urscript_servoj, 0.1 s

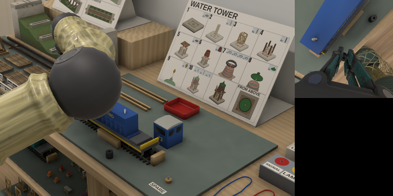R joints 117 14 78 105 -66 -80 -49, 592 160 88, 1 -1 -100, -69 -72 0, 14. Torso joints 440. Camera 393 -1005 734, 29 84 -46, 94 -33 -1
servoj([2.0422, 0.2373, 1.3698, 1.8405, -1.1505, -1.3912, -0.8615])
rq_move(223)
set_torso([0.440])

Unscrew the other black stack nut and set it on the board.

servoj([2.0482, 0.2274, 1.2961, 1.8769, -1.1619, -1.3093, -0.5153])
rq_move(254)
set_torso([0.439])
